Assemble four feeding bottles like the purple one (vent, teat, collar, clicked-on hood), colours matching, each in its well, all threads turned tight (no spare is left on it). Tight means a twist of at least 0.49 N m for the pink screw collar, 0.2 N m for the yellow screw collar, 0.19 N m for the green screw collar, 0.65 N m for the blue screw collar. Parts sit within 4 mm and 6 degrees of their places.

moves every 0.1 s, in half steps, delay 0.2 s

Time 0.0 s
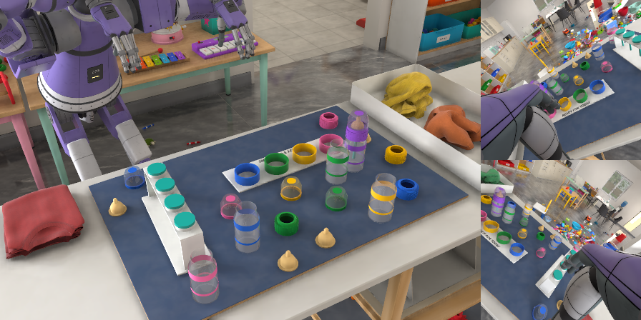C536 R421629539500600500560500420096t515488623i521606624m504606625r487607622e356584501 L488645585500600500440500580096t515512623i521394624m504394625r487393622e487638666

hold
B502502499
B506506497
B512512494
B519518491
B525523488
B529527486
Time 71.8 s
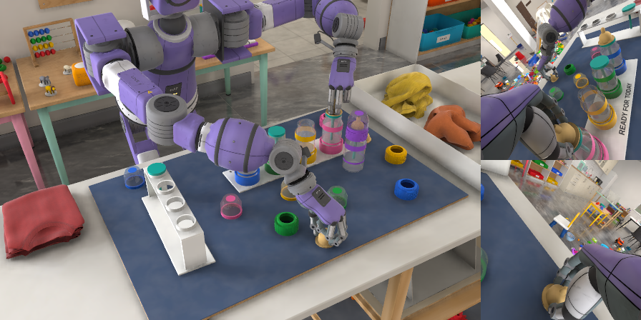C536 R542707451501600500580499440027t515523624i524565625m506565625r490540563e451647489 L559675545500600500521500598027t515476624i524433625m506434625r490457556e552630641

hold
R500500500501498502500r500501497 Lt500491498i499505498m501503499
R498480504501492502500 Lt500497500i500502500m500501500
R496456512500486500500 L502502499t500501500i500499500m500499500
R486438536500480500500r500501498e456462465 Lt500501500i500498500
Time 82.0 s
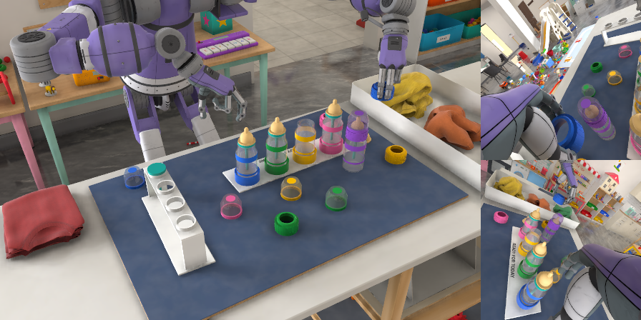C536 R483657512501600500599500488076t515501624i524592625m506592626r490540566e384608497 L590655535501600500521500598051t515487625i524420625m506421626r490457556e565611623

B499524500
B499517500
B500510500
hold
hold
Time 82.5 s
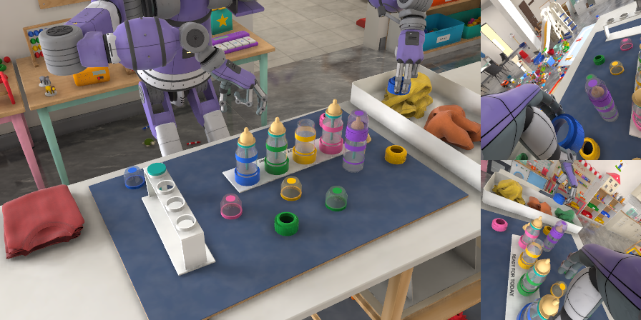C536 R495657518500600500599500488076t515501624i524592625m506592626r490540566e396608504 L601655541500600500521500598051t515487625i524420625m506421626r490457556e578611630

hold
hold
hold
hold
Lt499486498
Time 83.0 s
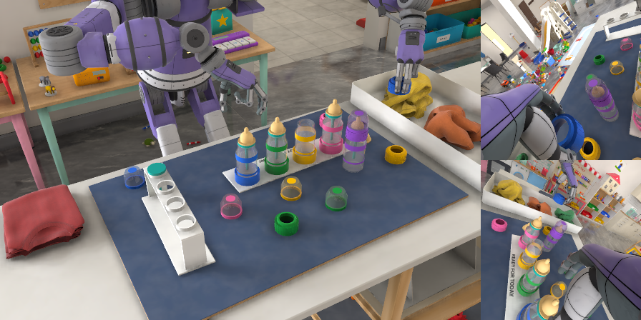C536 R494657518500600500599500488076t515501624i524592625m506592626r490540566e397608505 L601655541501600500521500598051t515487625i524420625m506421626r490457556e578611631

hold
L500500500
hold
R498506501494496499500t500501500i500499500 L489500498500496500500
R495516506482488495500 L467500491500490500500t502486499
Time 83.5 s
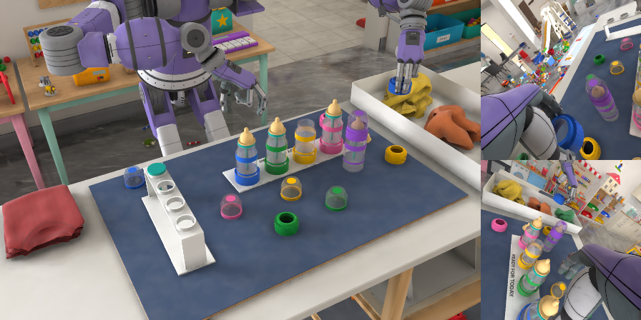C536 R495657518500600500599500488076t515501624i524592625m506592626r490540566e397608505 L601655541501600500521500598051t514487624i524420625m506421626r490457556e578611631

R491528511470482492500 L437500483500482500500
R488538514460476489500 L404500472500478500500
R486546515456474487500 L387500467500476500500
R484550516454472486500 L375502465498474501500
R486548515456474487500 L378502466500474503500e503496469
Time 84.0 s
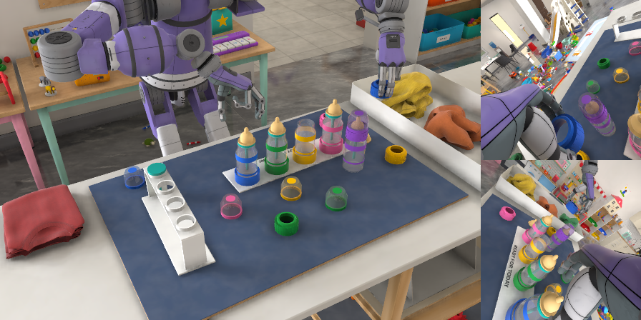C536 R493664519509597476600492504075t515502624i524591625m506592626r490540566e394612505 L585655537501600500507500600051t515487625i524420625m506421626r490457556e578611633

R488548514456474487500 L379502468500474503500
R486550512455472488500 L378500466500472500500
R487550509455472488500 L381502466500472500500
R489550508456474487500e470546526 L383500465500474503500e487504399
R490552507455474485500e471544528 L380502465500474503500e477502384
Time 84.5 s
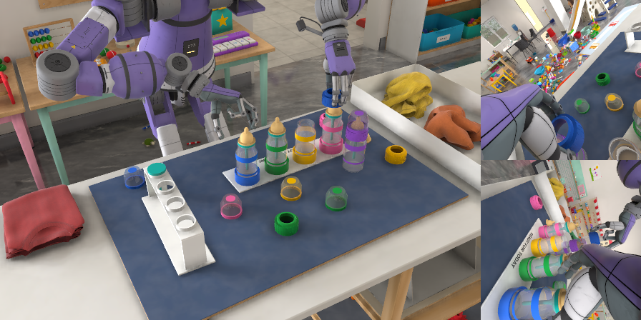C536 R490677522530577444593489534075t515502624i524591625m506592626r490540566e387626510 L551656528501600500482500598051t515487625i524420625m506421626r490457556e579611623

R490552507454474486500 L378502466500474500500e463502372
R490552507455472488500 L378502466500474500500e447504366
R499548496456478487500 L378502466500472500500e433504366
R520542469463488482500 L378502466500472500500e416504371
R532530458473496482500 L390510469500474500500e409508388
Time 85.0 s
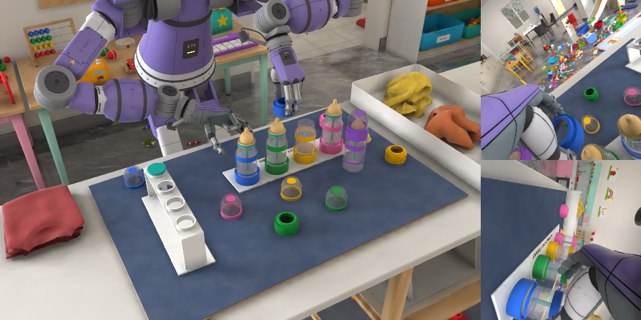C536 R488690523553545428581498559075t515502624i524591625m506592626r490540566e379638518 L519656519500600500459500591051t515487625i524420625m506421626r490457556e571612591

R529518465 L418528477500474500500e424514419
R519508479498500497500 L450532488498480501500e451508454
R509500489 L478518496498490501500e476502480
Le495498496
hold
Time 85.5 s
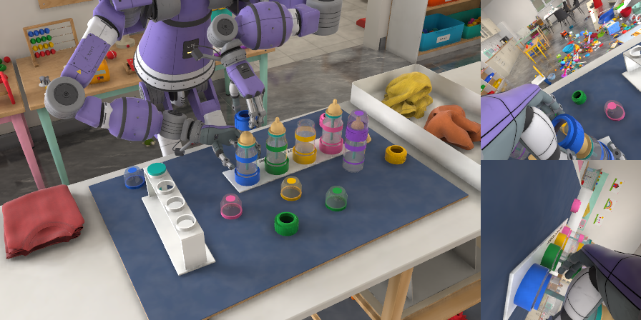C536 R494695515559528424579500561075t515502624i524591625m506592626r490540566e382647522 L496661513501600500440501580051t515487625i524420625m506421626r490457556e550614565

hold
R507500495t500505500i500495500m500495500 L502522499501500502500
R511500492 L503544500
Rt500505500i500495500m500495500 L501550502
R503500498i500498500m500499499 L500546500
Rt500507500i500496500m500497499r500500499 L500540500
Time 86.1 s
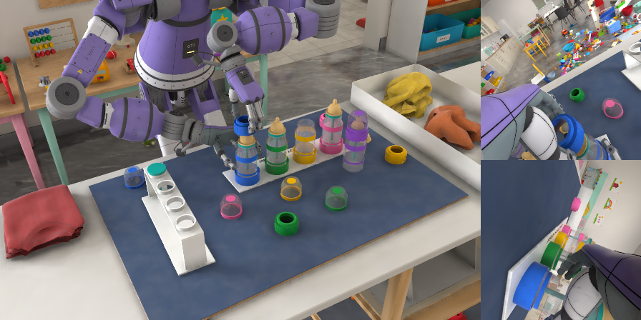C536 R496695514559528424579500561067t515505624i524588625m506588626r490540566e383647521 L497666513500600500439500579051t515487625i524420625m506421626r490457556e550617565

Rt501512500i499494500m500494499r500500497 L500532500
Rt501513499i499493500m500493499 L501528502e498508501
Rt500497500i500502500m500501501r500500502 L501526502
Rr500500503 L500510500t502486498i499507500
Rt500495500i501505500m501504501r500500503
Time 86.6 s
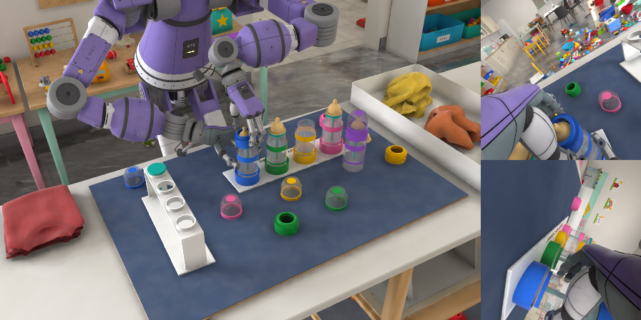C536 R496695514559528424579500561054t515513624i523581625m506582624r490540563e383647521 L497676513500600500439500579051t515487625i524420625m506421626r490457556e549622566

Rt500498500i500502500m500501500r500500503
hold
Rt500503500i500497500m500497500r500500502 L500500500500508500500t501482497i499511499m500509498r500500501
Rt500509500i500491500m500492500r500500501 L500500500500542500500t503468492i499518497m500517495r500501502
Rt500512500i500488500m500488500 L500500500501580502500t504454483i498526494m500524492r500501501e554476545
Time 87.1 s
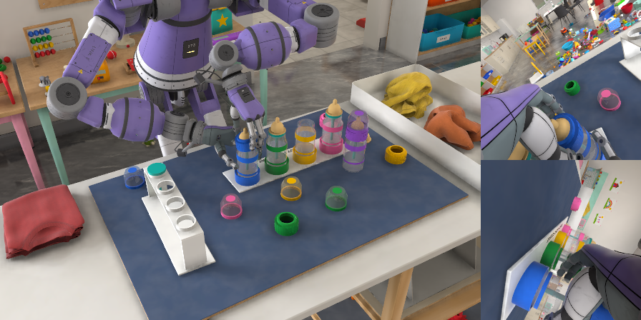C536 R496695514559528424579500561062t515508624i524586625m506585626r490540566e383648521 L497677513500600500439500579051t515486624i524419626m506420626r490457556e549623566

R502500499t500504500i500499500m500499499r500501500 L501500502501600502500t504454483
Rt501520497i499495499m500495498r500500498 L501498502500602500500t504453482i497528493m499526491r500499499
Rt503538490i498486497m500486495r500500497 L500498500500600500500t505454482e538468544
Rt504547485i498479496m499480494r500500497 L502500499501600502500e523452526
Rm499479493r500500497 L502498499500586503500
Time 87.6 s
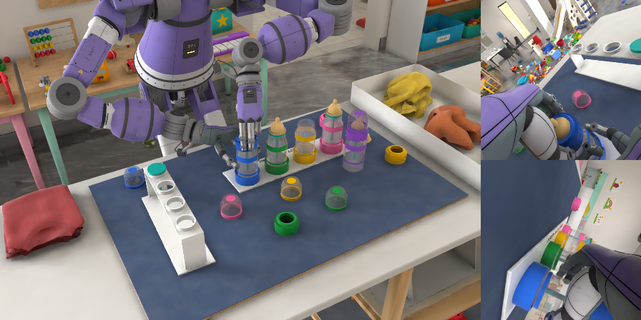C536 R496695514559528424579500561053t515512625i524579625m506580625r490541565e383648521 L497678513501600501504499600049t515484624i525420625m506420626r490457557e561618577

Rt504548483i498474494m499475492r500500497 L503498498498574501500t505455484i497527494m500524492
L500500497498568501500t505457485i497526495m500523493
Rr500501497 L499498496500570500500t504458486i498525495
L499498498500572500500t503459486i498524495m501521493e486552488
L498500501501578502500t503460487i498523495m501521494
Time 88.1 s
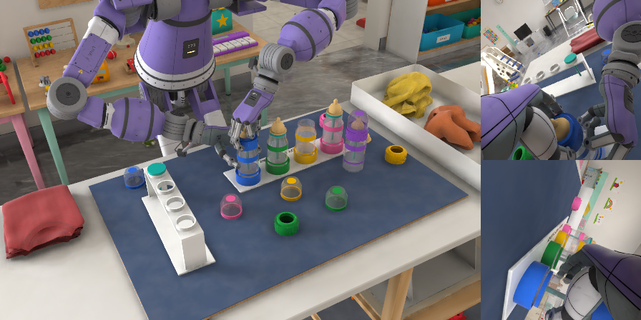C536 R496695514559528424579500561050t515514625i523579625m506579625r490541560e383648521 L497678513501600500574499568049t516485624i523420625m505421626r490457556e564610580

Rt505547483i498475494r500501498 L498502501501588502500t502461488m501520494
L497502500498598501500
Rt505545485i498477495m499477493r500501498 L497502500498604501500
L498502501500606500500i498522496m500519494e423500432
Rt505544485 L497502502500606500500t502462489
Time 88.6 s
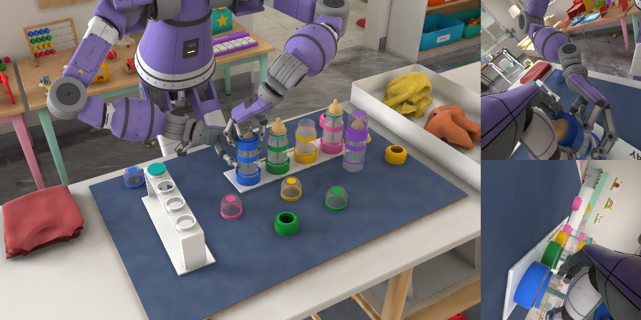C536 R496695514559528424579500561050t514514624i524579625m506579625r490542557e383647521 L497677512501600500600499497049t516485624i524420626m506421626r490457556e556621572

Rt505543486i498478495m500478493 L498500501502602499500e411482440
L498500501502604499500i497521496
L498500501500594497500
L498500501500558497500
L501500502502520499500t502460488i498522496m500520494
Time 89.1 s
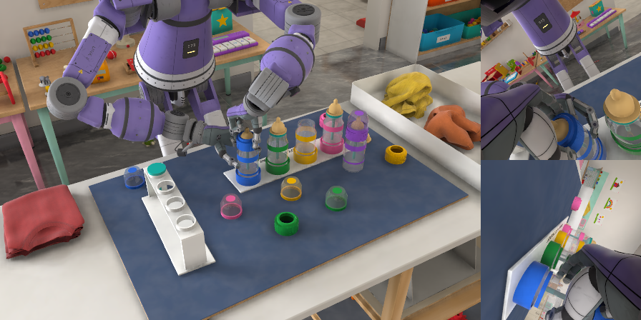C536 R496695514559528424579500561050t515514625i524579625m507579625r490543556e383647521 L497677512499600499554500416049t516485624i525421626m506421626r490457556e534619555

hold
Lt502459487i497523495m499521493
L498500501t501470493i498516497m499515496
Lt500491499i499505500m500504499
L500498500500500500500t501501500i500499500m501499500
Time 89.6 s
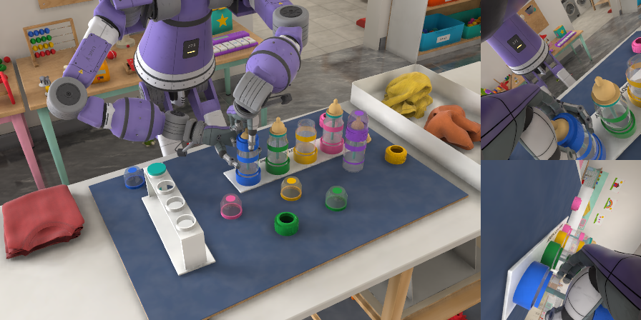C536 R496695514559528424579500561050t515514625i524579625m507579625r490543556e383648521 L497677512500600500531500405049t515485624i525421626m506421626r490457556e528618553

L500496500t501501500i500498500
L500496500500490500500t500501500i500498500m500498500
L500498500500452500500t500501500i500498500m500498500
L503500500500416500500t500506500i500495500m500494500r500501502
L506500501500398500500t500510500i500491500m500491500r500501505e587510547
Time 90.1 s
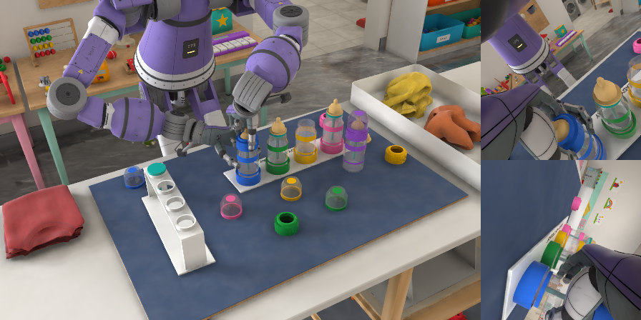C536 R496695514559528424579500561050t515514625i524579625m507579625r490543556e383647521 L497677512500600499533499406055t516489624i525418626m506419626r490457556e528618553

L503500500500398500500t500507500i499493500m500494500r500501505
L501500502500398500500t500502500i499498500m500498499r500501505
L501500502500396503500i499502500r500501504e583500569
L501500502500394503500t500498500r500502504
L501500502498398501500
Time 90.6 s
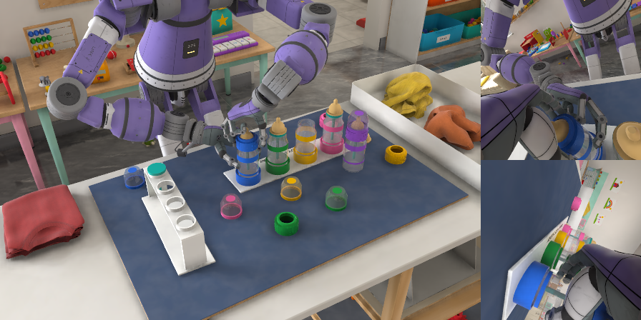C536 R496695514559528424579500561050t515514625i524579625m507579625r490543556e383648521 L497677512502600500594498466071t515497624i524410626m506411626r490458562e549621565

L500498500498408501500e545470549
L498498501498414501500r500500501
L500500503500420503500e521480527
L498502504501422502500e512516521
L498500501500424500500
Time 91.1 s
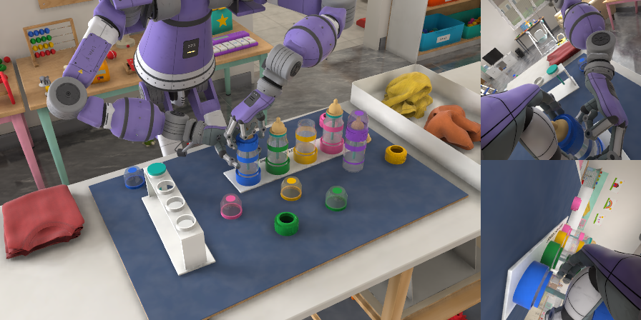C536 R496695514559528424579500561050t516514625i524579625m507579625r490543556e383647521 L497677512502600500585498553068t515495624i523412626m506412625r490460566e563615580

L500500500500416500500
L502500499500408500500
L500498497497400500500
L498498497497396500500e453530447
L497500500500394500500
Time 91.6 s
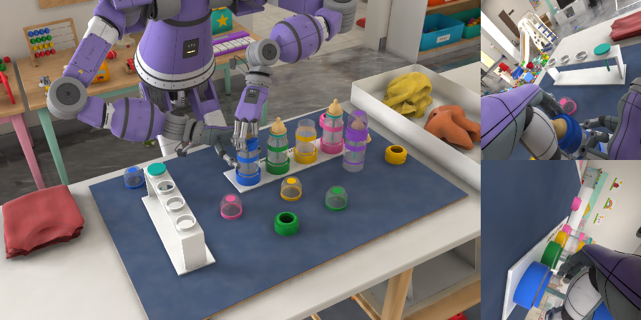C536 R496695514559528424579500561050t515514625i524579625m507579625r490543556e383647521 L497677513500600502524498597068t515495624i523412626m506412625r490460566e563620581

L499500498502394499500e428526436
L499500498502398499500e423508436
L498502501502400499500e425476435
L498502501500426497500e447468452
L500498500500468497500
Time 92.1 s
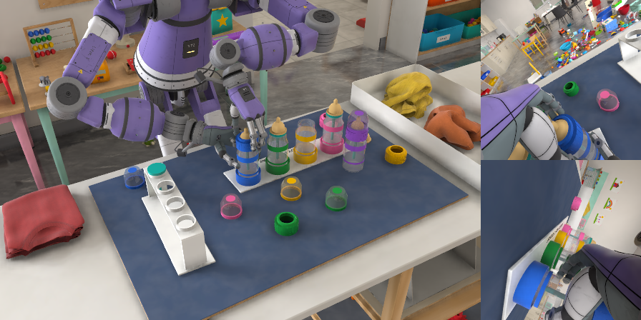C536 R496695514559528424579500561050t516514625i524579625m507579625r490543556e383647521 L497677512498600500433499574068t515495624i523412626m506412625r490460566e548627566

hold
hold
L502502499t500499500i500499500m500501500e499492498
L503506498t500493500i500505500m500507500e500486497
L503506498t499488500i500510500m500512500e500486497
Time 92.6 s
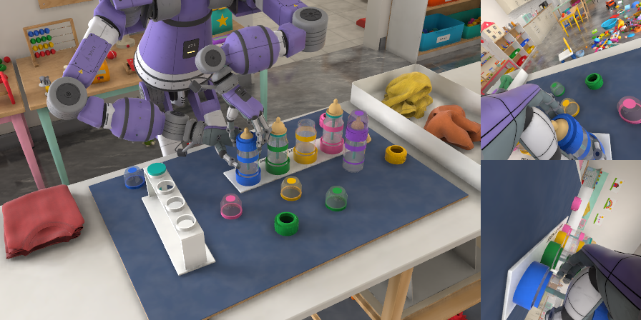C536 R496695514559528424579500561050t515514625i524579625m507579625r490543556e383648521 L497677513499600500412499548068t515495624i523412626m506412625r490460566e541623560

L504504499502508499500t499488500i500510500m500512500e506486501
L503502498500544500500t500494500i500511500m500507500e532476517
L502502499500582500500i500501499m500502499
L501502502500598500500t500484498i500503499m500505498r500500497
L500502500500602500500t501473495i499507498m500509497
